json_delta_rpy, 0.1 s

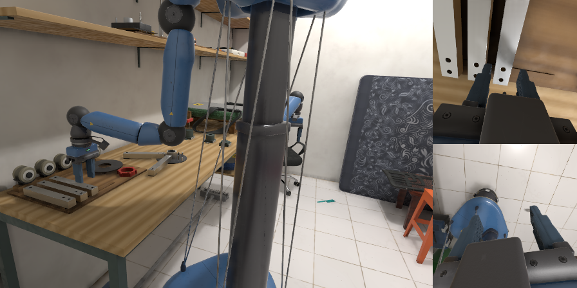R 199 -523 127, 0 0 -100, -57 -82 0, 76. L 262 494 75, 0 0 -100, 59 -81 0, 42. Base. Camera -716 576 483, 80 -53 -29, -54 -84 5

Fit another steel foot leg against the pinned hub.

{"left": {"position": {"x": 0.1, "y": 0.0, "z": -4.0}}}
